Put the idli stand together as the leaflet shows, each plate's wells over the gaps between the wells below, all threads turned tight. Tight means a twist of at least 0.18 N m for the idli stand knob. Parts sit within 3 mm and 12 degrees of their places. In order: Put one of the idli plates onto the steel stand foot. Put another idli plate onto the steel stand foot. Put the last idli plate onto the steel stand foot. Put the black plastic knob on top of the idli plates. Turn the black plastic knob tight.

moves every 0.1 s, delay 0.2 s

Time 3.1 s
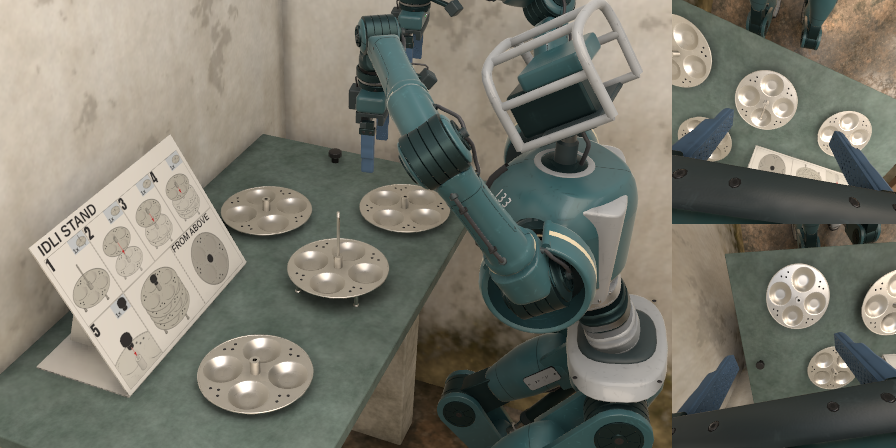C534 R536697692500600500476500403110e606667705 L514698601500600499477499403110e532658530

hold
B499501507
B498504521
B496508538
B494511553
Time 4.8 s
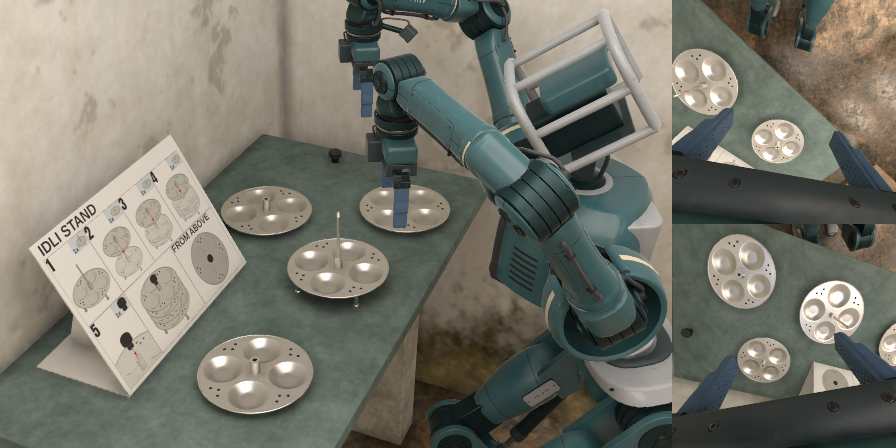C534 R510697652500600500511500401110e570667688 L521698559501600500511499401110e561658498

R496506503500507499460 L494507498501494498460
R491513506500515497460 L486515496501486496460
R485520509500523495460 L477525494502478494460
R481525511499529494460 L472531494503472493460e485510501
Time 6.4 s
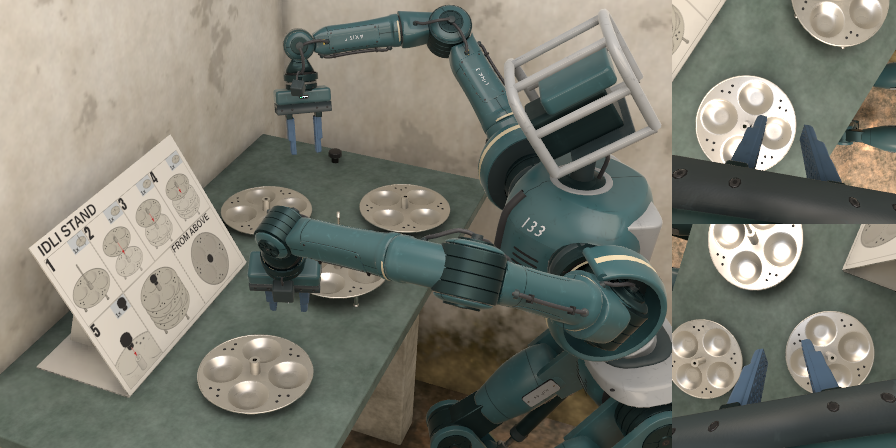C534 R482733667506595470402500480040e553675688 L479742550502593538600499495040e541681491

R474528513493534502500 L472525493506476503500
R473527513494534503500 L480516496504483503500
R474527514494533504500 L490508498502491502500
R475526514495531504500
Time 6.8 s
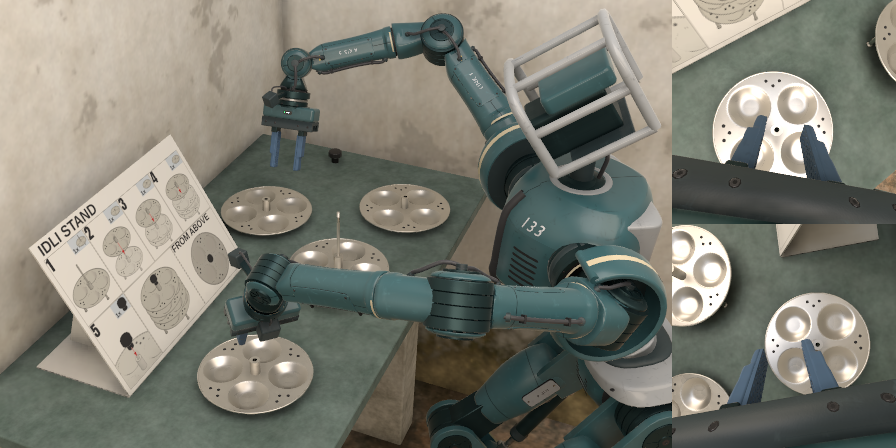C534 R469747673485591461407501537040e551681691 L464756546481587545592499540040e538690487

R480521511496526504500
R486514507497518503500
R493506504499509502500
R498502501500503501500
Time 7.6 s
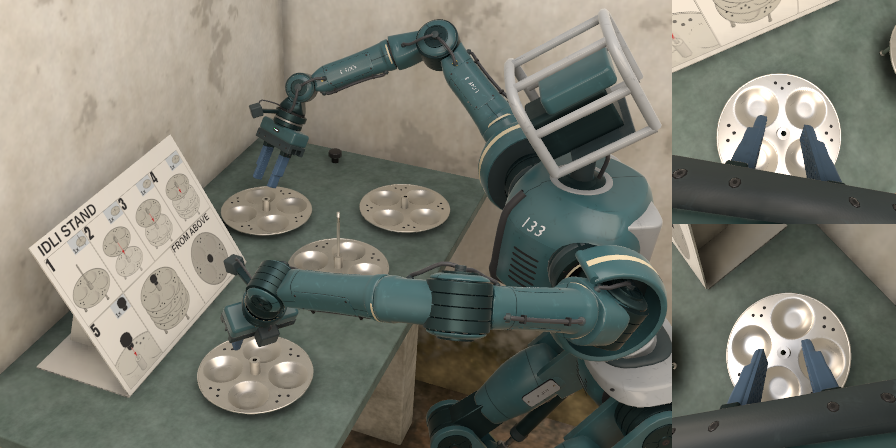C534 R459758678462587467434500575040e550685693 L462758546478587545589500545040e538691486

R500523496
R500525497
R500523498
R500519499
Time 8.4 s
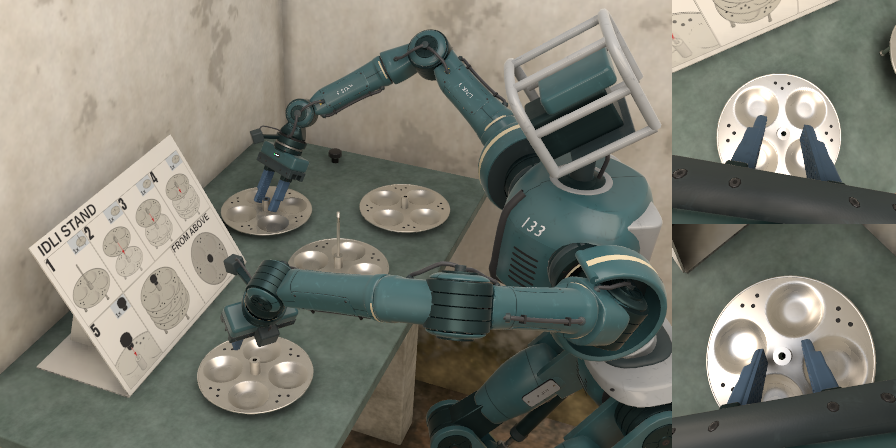C534 R459772677462587467434500575040e546690694 L462758546478587545590500545040e538691486

R500500500500500500460
hold
hold
hold
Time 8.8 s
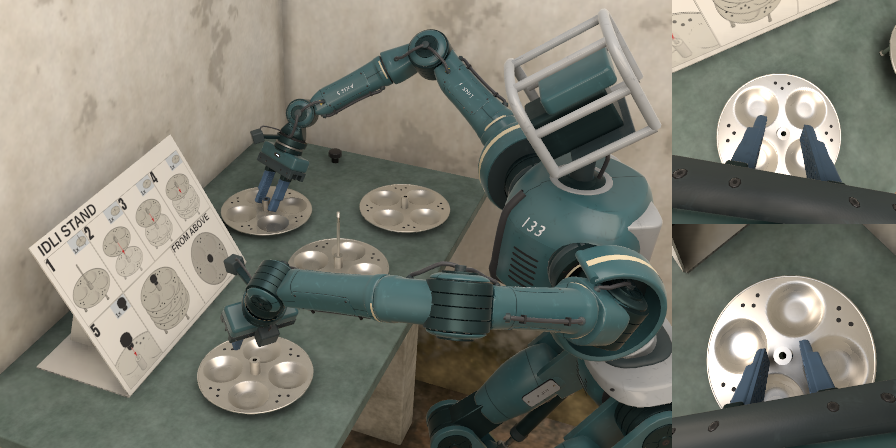C534 R459772677462587467434500575036e546690694 L462758546478587545590500545040e538691486

hold
hold
R500498500
R500488500
R500474499501499501500
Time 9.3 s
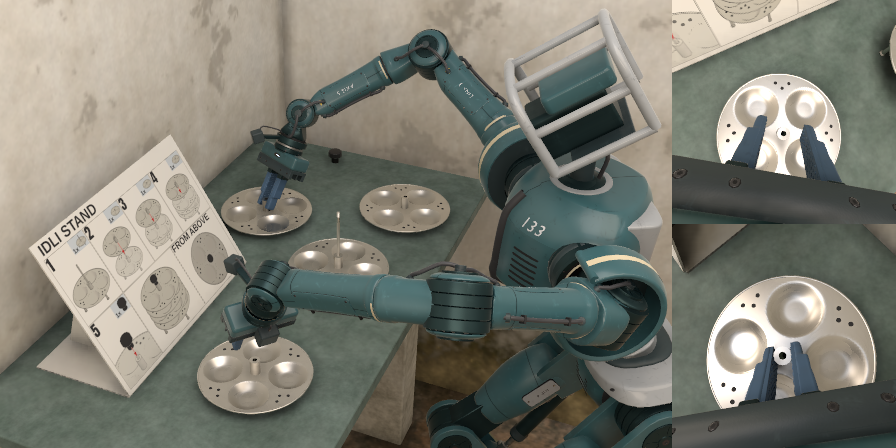C534 R459772677462587467434500575017e546690694 L462758546478587545590500545040e538691486

R503460496501497501500
R507450492500497500500
R511447487500497499500e517473493
R514449482500497499500e518473491
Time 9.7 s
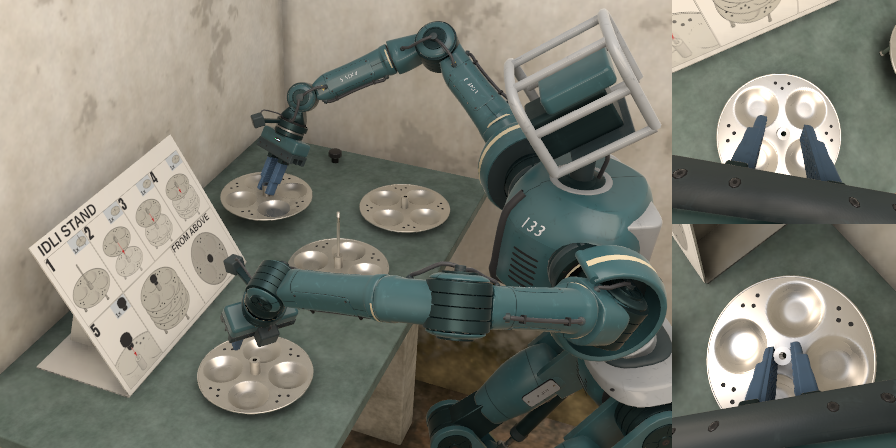C534 R459762676462586467433499574017e549686693 L462758546478587545590500545040e538691486

R517452479500496500500e520476492
R519456478500496500500e521479493
R516464481500497500500e517483494
R511475486e511488495
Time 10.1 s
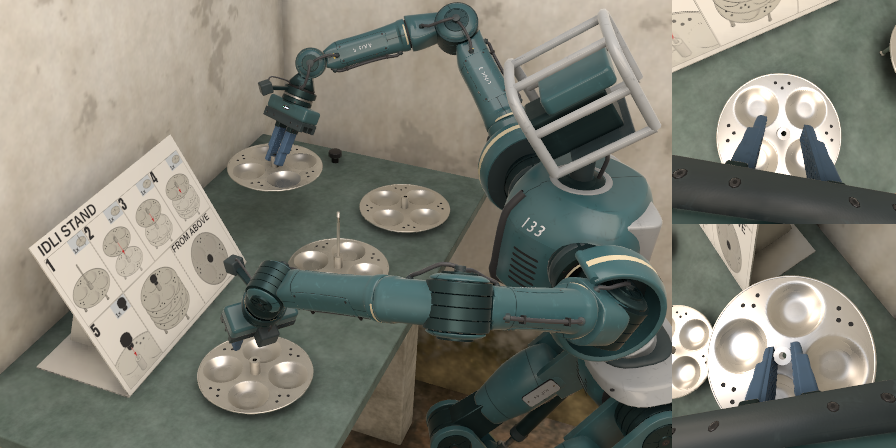C534 R466738668464587465429499570017e558675690 L462758546478587545590500545040e538691486

R505487493
hold
hold
R500500500
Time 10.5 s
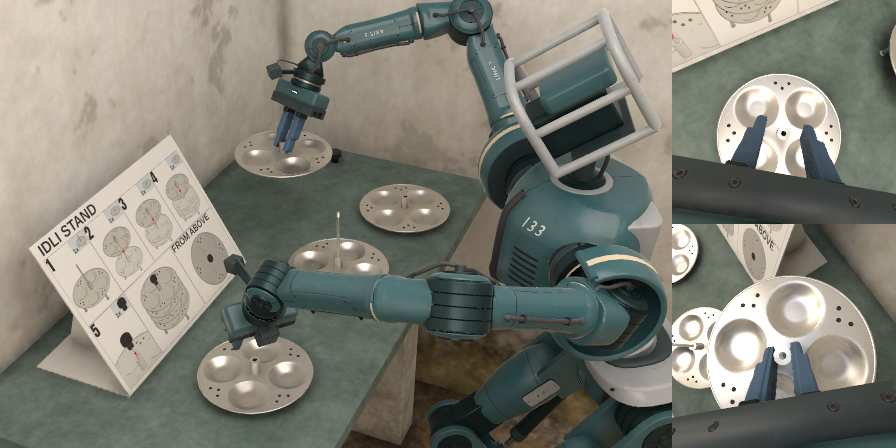C534 R470729663465587464427499569017e563669688 L462758546478587545590500545040e538691486

R501500498500499500500
R507500489
R513500478499500499500e509499503
R521499466e513497502
R526500456e515497502
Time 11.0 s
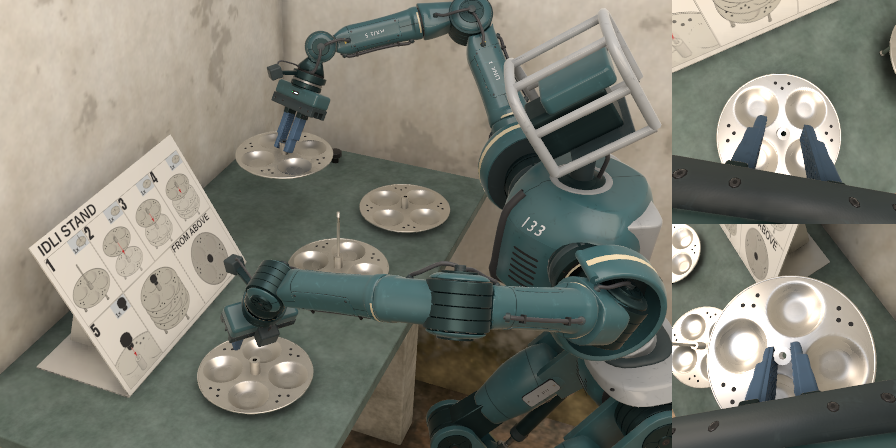C534 R471729661466587464427499568017e564669688 L462758546478587545590500545040e538691486

R529499451e513497502
R529500451500499500500e509497501
R529500451e505498500
R529500451e501500500
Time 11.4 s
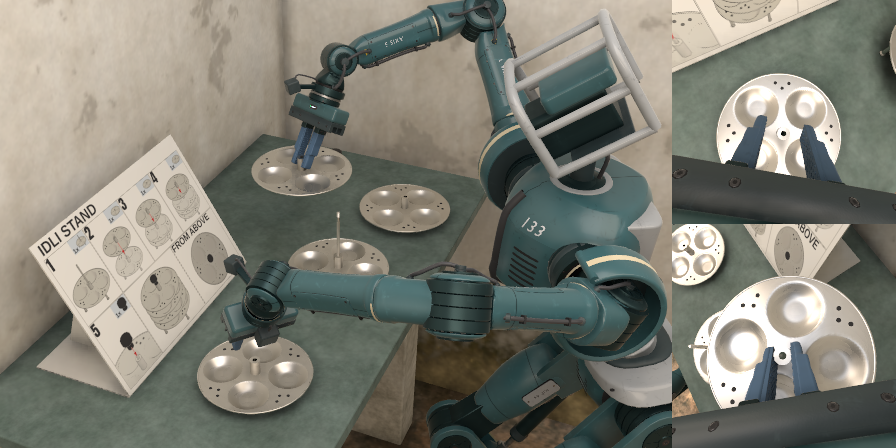C534 R480729646466587464427500569017e569667689 L462758546478587545590500545040e538691486

R527500455e498499497
R523503461e495498496
R516509474e493499496
R508514486e492502500
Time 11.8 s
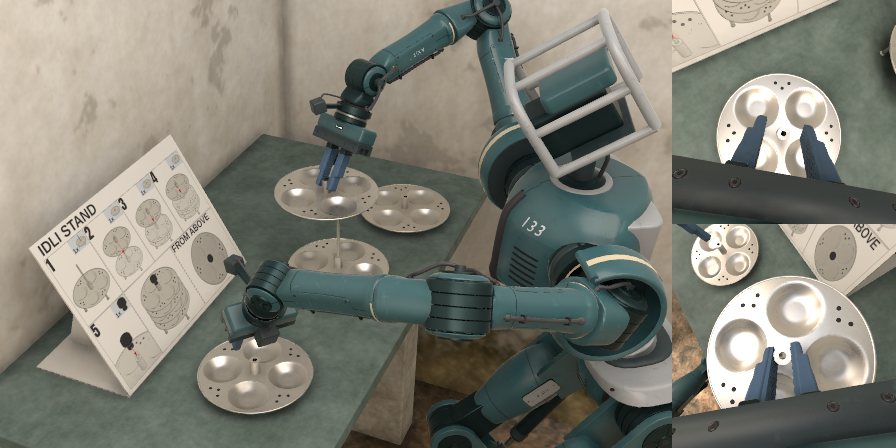C534 R492729625466587464427500568017e570666688 L462758546478587545590500545040e538691486

R503515495e492506503
R501513499e494507504
R500506501e497504503
hold
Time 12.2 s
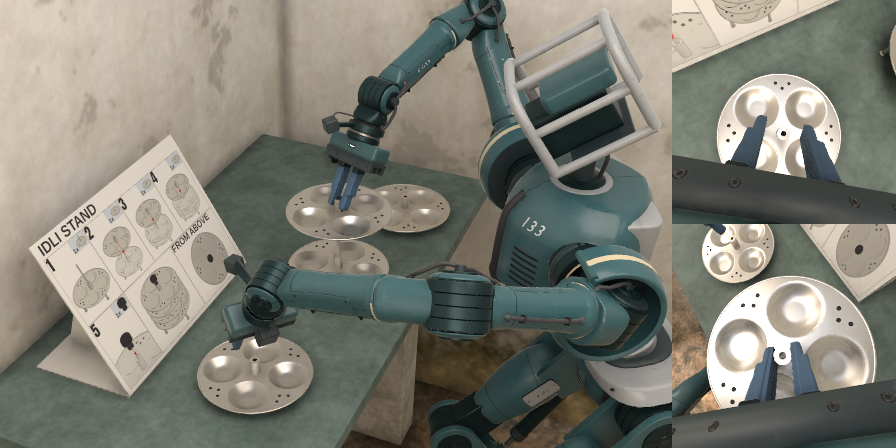C534 R498734615466587463427500568017e567667687 L462758546478587545590500545040e538691486

R500500500
hold
R500501500
R500509500
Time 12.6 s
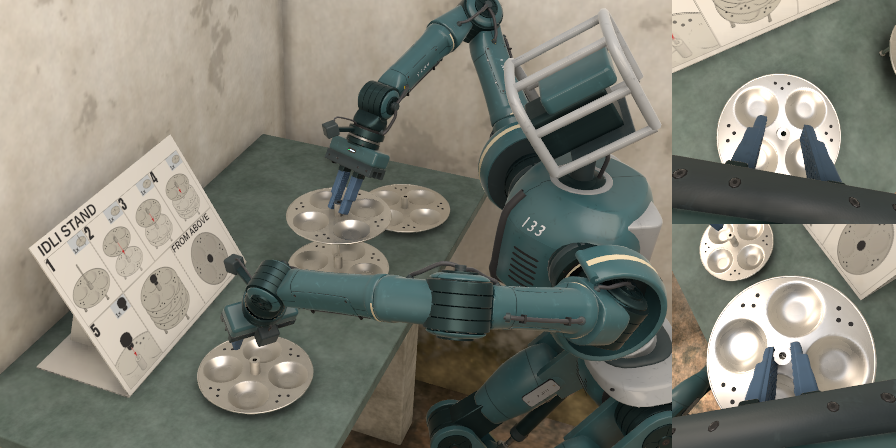C534 R498736615466587463427500568017e566668688 L462758546478587545590500545040e538691486

R500519500
R500530501
R500536501e484507499
R500536500e481511501
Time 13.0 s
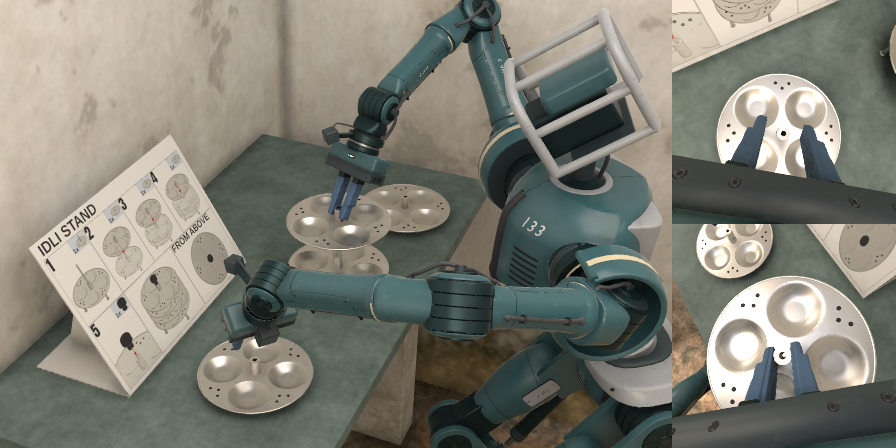C534 R498740615466587463427500568017e565667687 L462758546478587545590500545040e538691486

R500533500e481512501
R500525500e485510501
R500516500e491507501
R500507500e496503500
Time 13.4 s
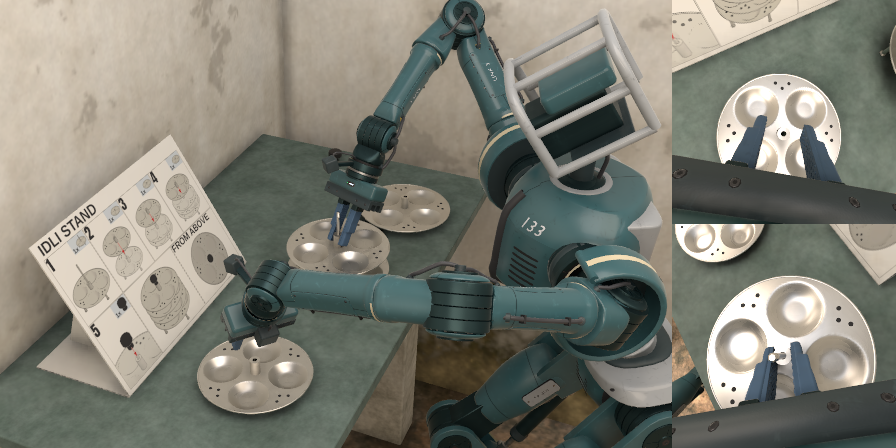C534 R498756615466587463426500568017e557671687 L462758546478587545589500545040e538691486

R501505501e498501500
Re498500499
hold
R501505501501500499515
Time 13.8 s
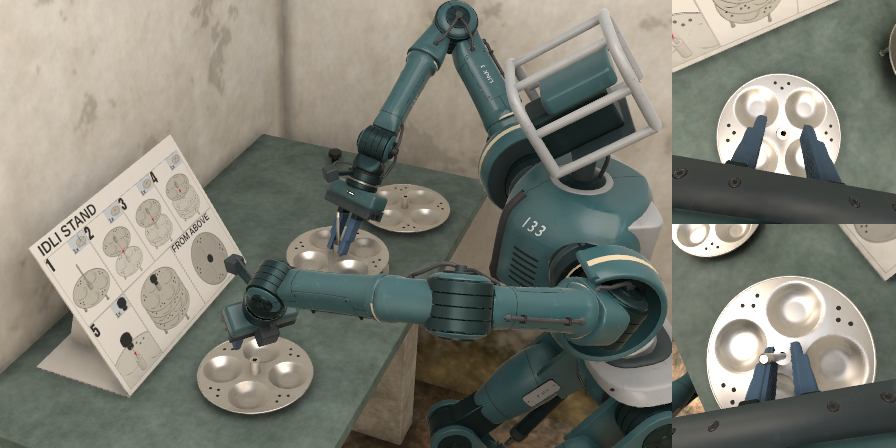C534 R498759615465586463427500568017e555673687 L462758546477587545590500545040e538691486

R501503501
R501501500
R500498500
R500496501
R502486503
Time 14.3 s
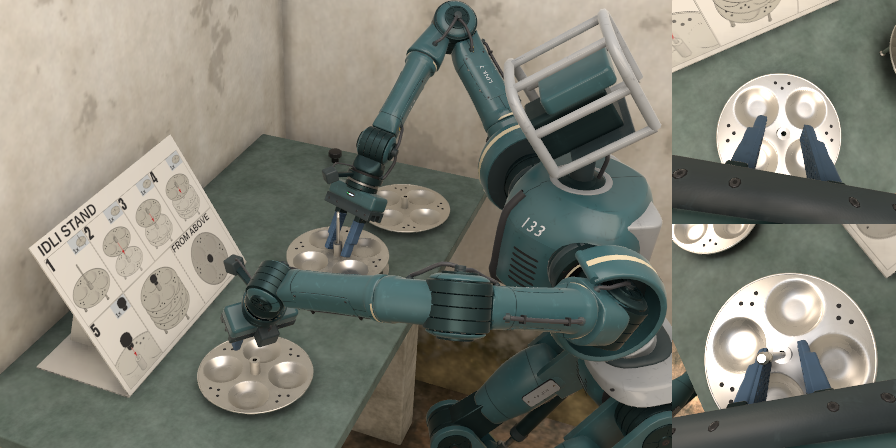C534 R498759615466587463427500568032e555673687 L462758546478587545590500545040e538691486

R506473506
R510457509
R512448514500500500508
R518457527
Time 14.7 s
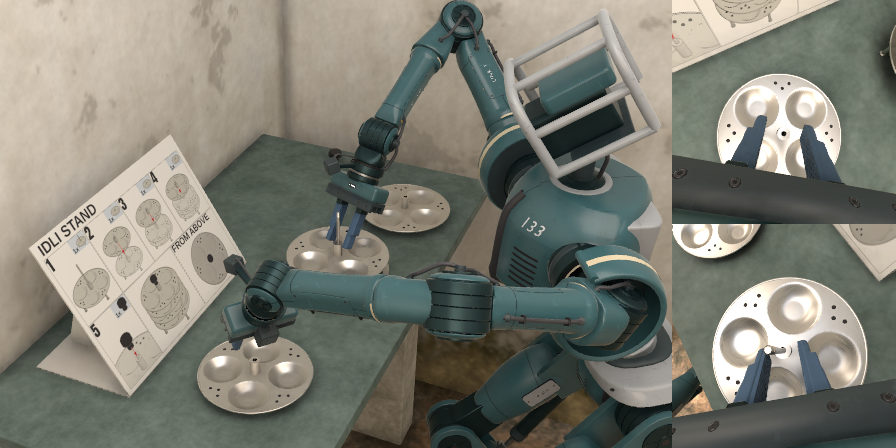C534 R499755616466587463427500568032e560674690 L462758546478587545590500545040e538691486

R524473538
R521491533
R513503522
R509508518e506540515
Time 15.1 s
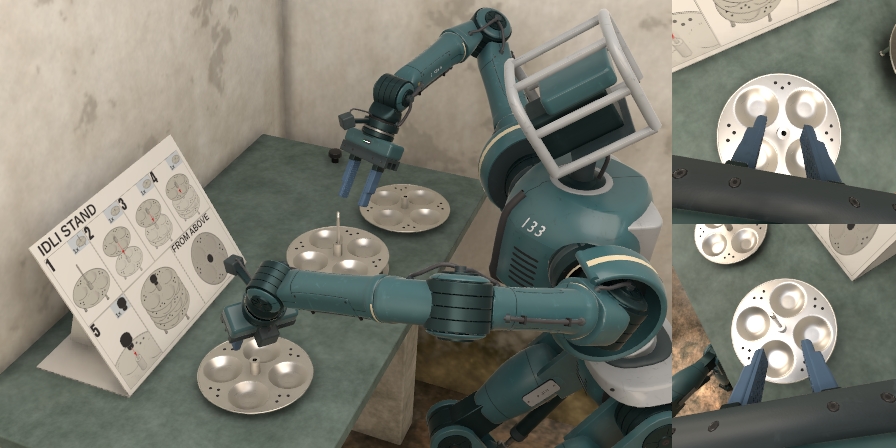C534 R506736627466586463427500568040e576684703 L462758546478587545590500545040e538691486

R509508517e503545514
R509508516e515518506
R509507516e527492499
R512508521e537484495
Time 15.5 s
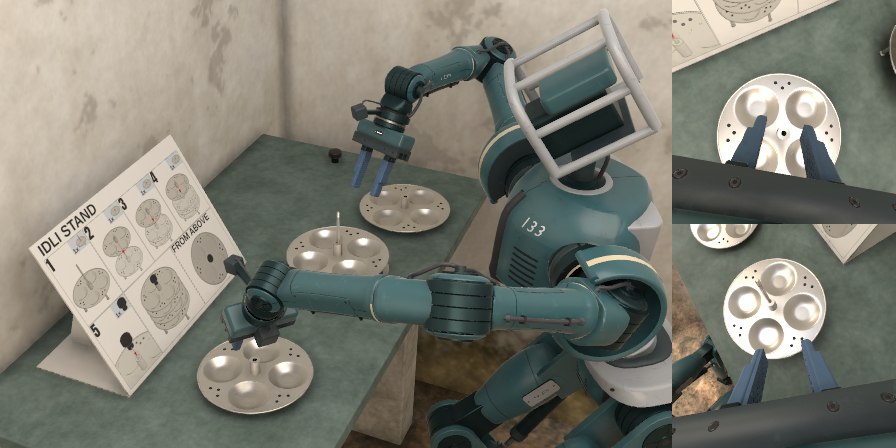C534 R511737636466586463426500568040e580703710 L462758546478587545590500545040e538691486

R516512529
R519514535
R522516539
R526519546
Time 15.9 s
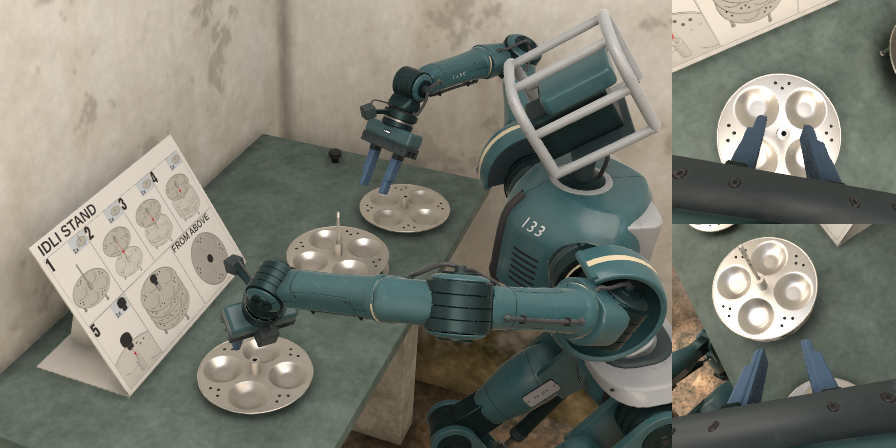C534 R516741645466587463426500568040e596698709 L462758546478587545590500545040e538691486

R529521551501500499500
R530522552
R527520547
R521515537
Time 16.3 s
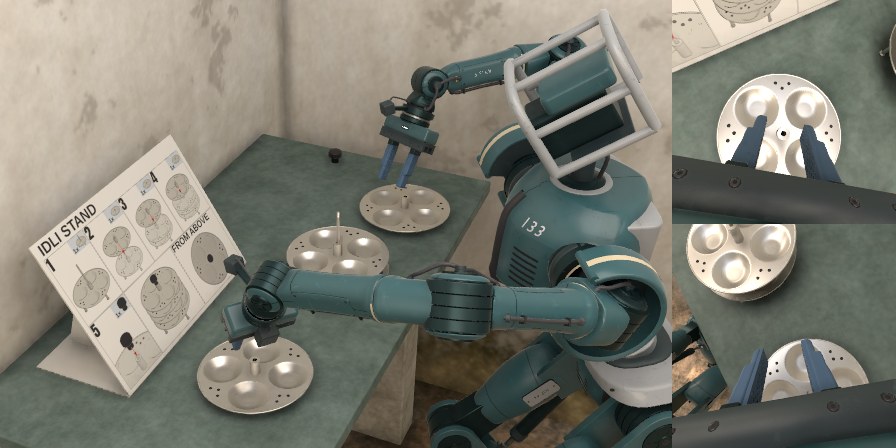C534 R527749664466586463426500568040e619696702 L462758546478587545590500545040e538691486

R514510524
R506505511
hold
hold
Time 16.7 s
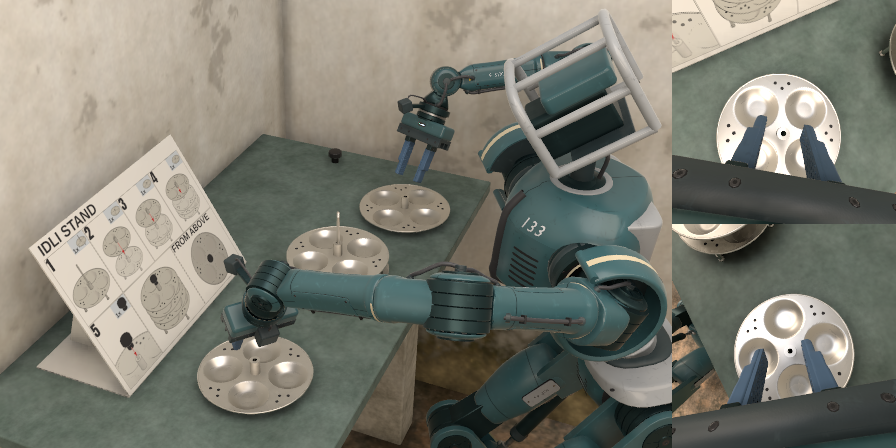C534 R536755679466587463426500568040e630698696 L462758546478587545590500545040e538691486

hold
R498509497
R495519496
R494526496499500500500
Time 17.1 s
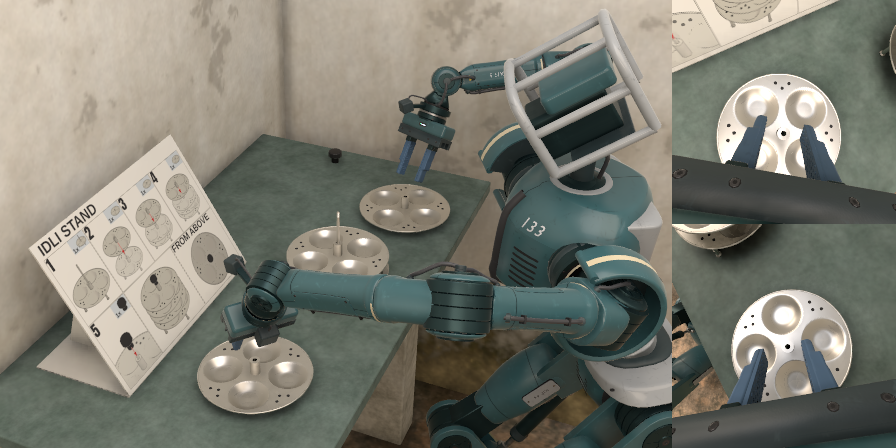C534 R536756681466587464426500568040e630698696 L462758546478587545589500545040e538691486

R496528497
R498526498
R499521499
R500512500
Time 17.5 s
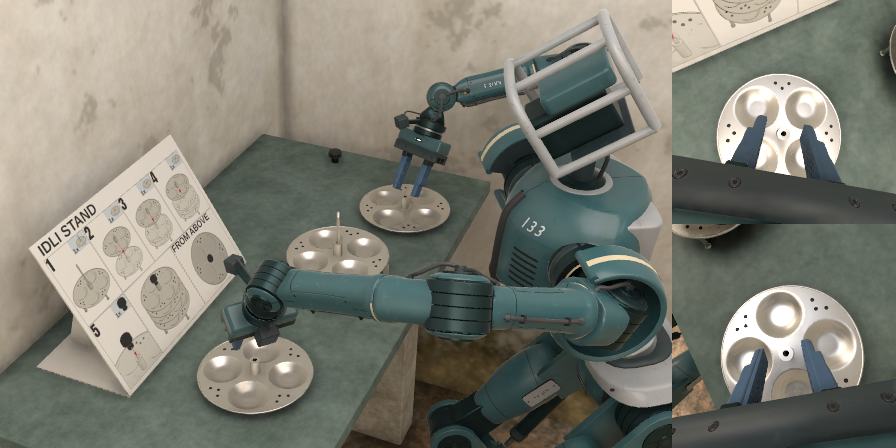C534 R535766679467587463426500567040e626699699 L462758546478587545590500545040e538691486

R500504500
hold
hold
R500500500500500500460
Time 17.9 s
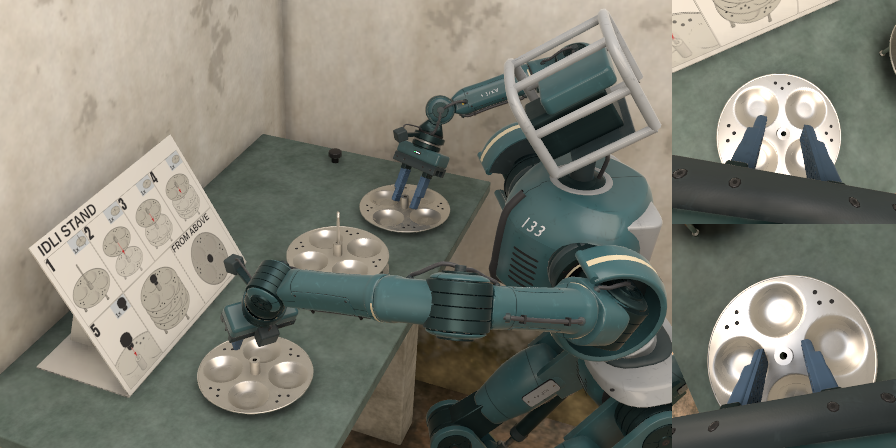C534 R534772679467587463426500568040e624699700 L462758546478587545590500545040e538691486

hold
hold
hold
hold
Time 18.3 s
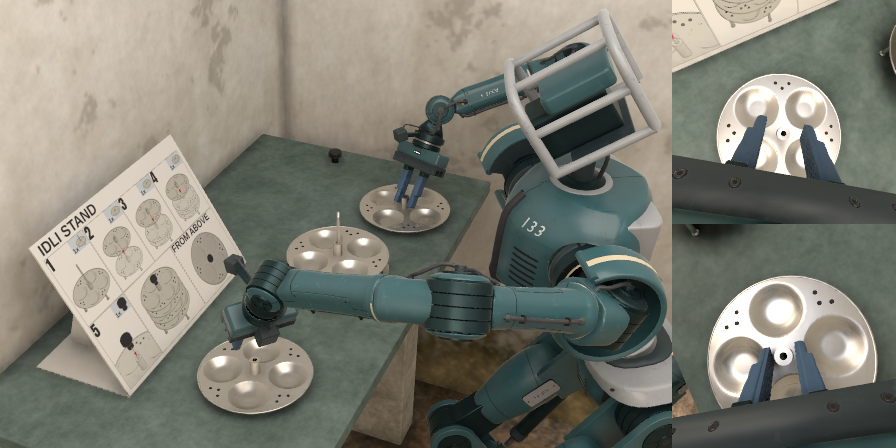C534 R534772678467587463426500568021e624699700 L462758546478587545590500545040e538691486

hold
R500494500500499500500
R500483500500497500500
R496470497501495500500
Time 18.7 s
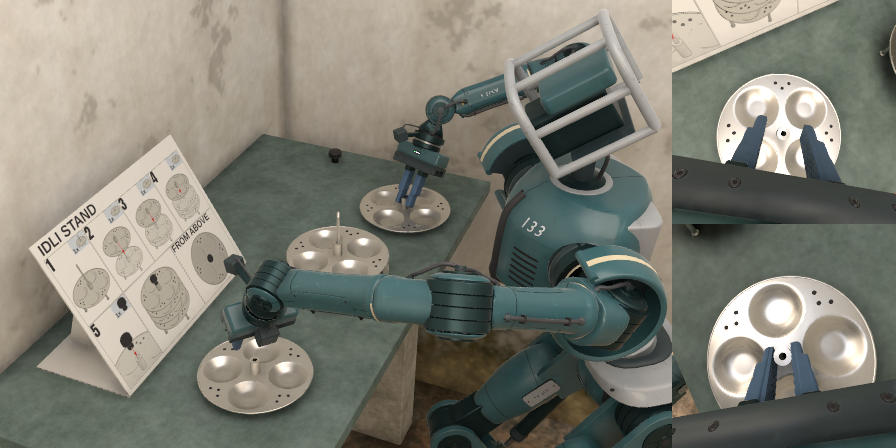C534 R534772678467587463426500567017e624699700 L462758546478587545590500545040e538691486

R490458493500492501500
R481456487500491500500
R472462482500491500500e467507518
R464470477499492500500
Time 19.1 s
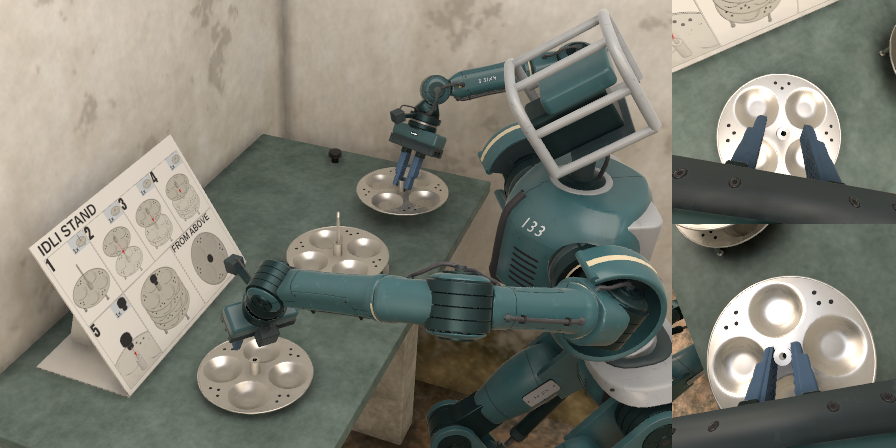C534 R531757677470587461420500560017e624699700 L462758546478587545590500545040e538691486

R459475475499494501500
R458478474500494500500
R458479474500494500500
R457479474499494501500
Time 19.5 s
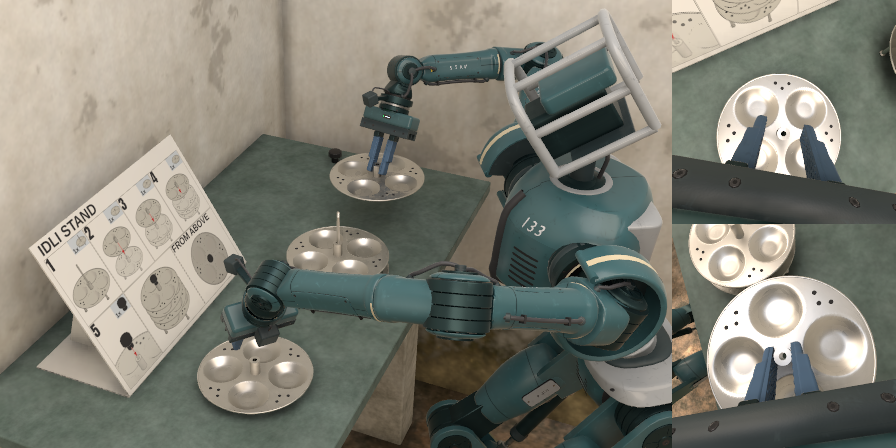C534 R516745667475587458414500551017e606703709 L462758546478587545589500545040e538691486

R457479474499494501500
R458479474500495501500e416550486
R458480475500495501500e422535475
R464481477500495501500
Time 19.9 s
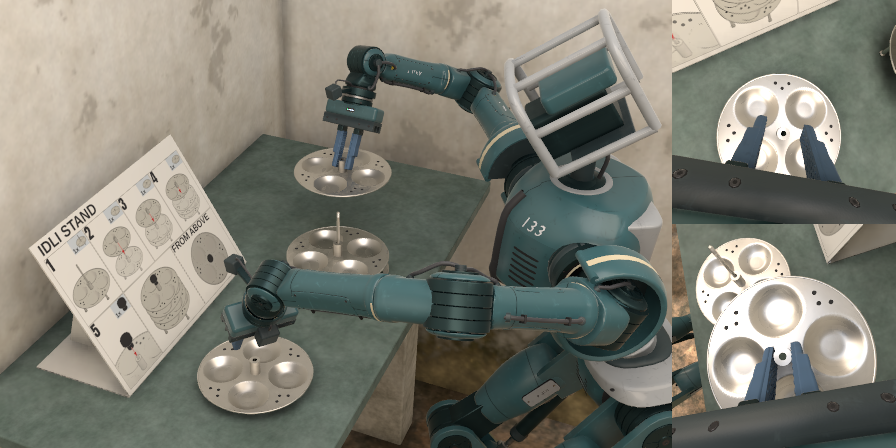C534 R498736656479587455410501543017e574719712 L462758546477587545589500545040e538691486

R473486481500496500500
R483491488500497500500
hold
R499499499
